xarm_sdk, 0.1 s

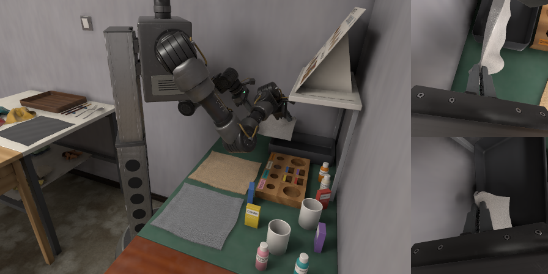R 628 -28 168, 68 16 -71, -36 -77 -53, 4. L 474 85 178, 60 -5 -80, -47 -83 -31, 4. Base. Camera -19 -1111 668, 19 87 -45, 98 -21 1
right.set_servo_cartesian([627.7, -27.7, 168.1, -143.6, -27.8, -44.3])
right.set_gripper_position(31)
left.set_servo_cartesian([474.0, 85.4, 178.4, -159.0, -31.0, -41.0])
left.set_gripper_position(33)
base.move(0.0, 0.0, 0.0)

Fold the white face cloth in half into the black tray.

right.set_servo_cartesian([649.3, -33.4, 169.2, -139.2, -27.7, -45.9])
right.set_gripper_position(0)
left.set_servo_cartesian([493.9, 80.8, 184.3, -156.9, -30.7, -41.6])
left.set_gripper_position(0)
base.move(0.1, 0.0, 0.0)
